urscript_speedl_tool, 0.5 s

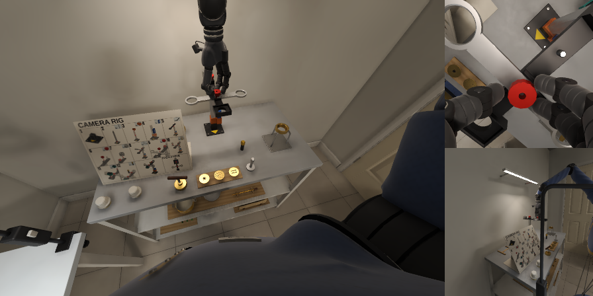R -25 328 553, 1 100 0, 54 0 84, 34, tips 0 -29 177, 15 27 178, -15 28 178. Base. Camera 660, 0 78 62, 100 0 0

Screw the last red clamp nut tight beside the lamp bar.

speedl(in_tool([-0.003, 0.001, 0.000, -0.01, 0.00, -0.71]), a=5)
rq_move(200)
set_thumb([0.000, 0.000, 0.000])
set_index([0.000, 0.000, 0.000])
set_middle([0.000, 0.000, 0.000])
set_base([0.000, 0.000, 0.000])
